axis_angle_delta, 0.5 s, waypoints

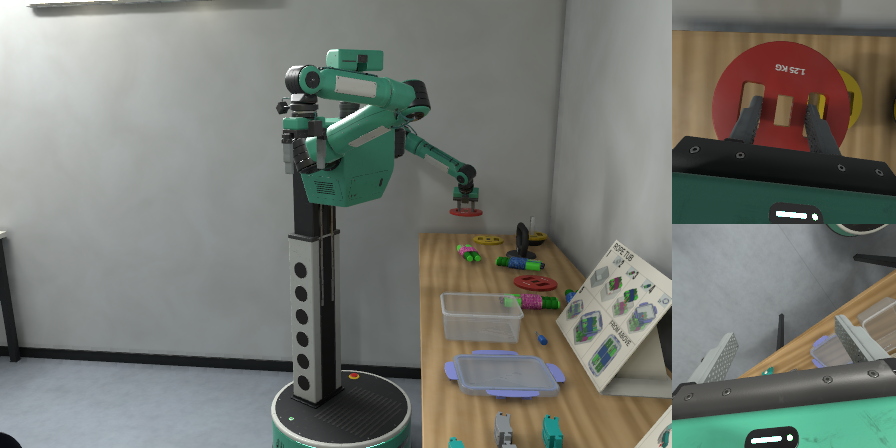R 348 -581 515, 0 0 -100, 0 100 0, 110. L 180 737 154, -18 47 -87, 94 35 -1, 48. Base. Camera 1258 -1626 692, -60 77 -23, 79 61 -2

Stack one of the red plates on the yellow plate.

right position: 0.0 -0.2 -0.1; rotation: 0.88 -0.48 -0.05 0.2
left position: 15.5 8.7 3.9; rotation: 0.14 -0.03 0.99 4.3; gripper: 3.4
base: 0.0 0.0 0.0
